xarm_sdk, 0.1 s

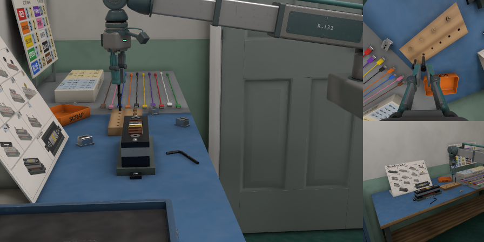R 809 -28 978, 0 0 -100, 57 82 0, 12. Base. Camera 743 1370 1217, -8 -96 -25, -100 8 0
arm.set_servo_cartesian([808.6, -28.2, 977.9, 179.9, -0.2, 145.5])
arm.set_gripper_position(107)
base.move(0.0, 0.0, 0.0)

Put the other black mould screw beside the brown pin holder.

arm.set_servo_cartesian([808.6, -28.2, 967.4, 179.9, -0.2, 145.5])
arm.set_gripper_position(0)
